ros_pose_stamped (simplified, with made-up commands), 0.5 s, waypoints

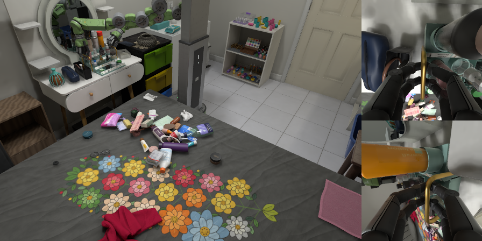R 503 408 382, -3 84 -54, 2 -54 -84, 0, tips 19 6 140, 18 11 147, -18 8 146, -18 0 144. L 488 661 370, 0 0 -100, 4 -100 0, 0, tips 19 7 146, 18 -1 143, -18 -5 145, -18 4 144. Base. Camera -1232 1598 1163, 48 -62 -62, -78 -63 3
right_pose: {position: {x: 0.5031, y: 0.4079, z: 0.3825}, orientation: {x: -0.877, y: -0.018, z: 0.007, w: 0.481}}
right_gripper: {position: 0.0000}
right_thumb: {thumb_x: 0.0191, thumb_y: 0.0060, thumb_z: 0.1399}
right_index: {index_x: 0.0184, index_y: 0.0111, index_z: 0.1470}
right_middle: {middle_x: -0.0184, middle_y: 0.0081, middle_z: 0.1459}
right_ring: {ring_x: -0.0184, ring_y: 0.0001, ring_z: 0.1435}
left_pose: {position: {x: 0.4878, y: 0.6609, z: 0.3701}, orientation: {x: -1.000, y: -0.018, z: 0.002, w: 0.000}}
left_gripper: {position: 0.0000}
left_thumb: {thumb_x: 0.0188, thumb_y: 0.0073, thumb_z: 0.1457}
left_index: {index_x: 0.0184, index_y: -0.0007, index_z: 0.1433}
left_middle: {middle_x: -0.0184, middle_y: -0.0045, middle_z: 0.1452}
left_ring: {ring_x: -0.0184, ring_y: 0.0036, ring_z: 0.1438}
base: {forward: 0.0000, left: 0.0000, turn_left: 0.000}

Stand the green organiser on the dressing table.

right_pose: {position: {x: 0.5039, y: 0.4011, z: 0.3761}, orientation: {x: -0.879, y: -0.015, z: 0.010, w: 0.477}}
right_gripper: {position: 0.0140}
right_thumb: {thumb_x: 0.0187, thumb_y: -0.0142, thumb_z: 0.1458}
right_index: {index_x: 0.0184, index_y: 0.0172, index_z: 0.1465}
right_middle: {middle_x: -0.0184, middle_y: 0.0162, middle_z: 0.1462}
right_ring: {ring_x: -0.0184, ring_y: -0.0149, ring_z: 0.1462}
left_pose: {position: {x: 0.4877, y: 0.6629, z: 0.3739}, orientation: {x: -1.000, y: -0.018, z: 0.003, w: 0.002}}
left_thumb: {thumb_x: 0.0189, thumb_y: 0.0085, thumb_z: 0.1460}
left_index: {index_x: 0.0184, index_y: -0.0025, index_z: 0.1437}
left_middle: {middle_x: -0.0184, middle_y: -0.0065, middle_z: 0.1459}
left_ring: {ring_x: -0.0184, ring_y: 0.0054, ring_z: 0.1443}
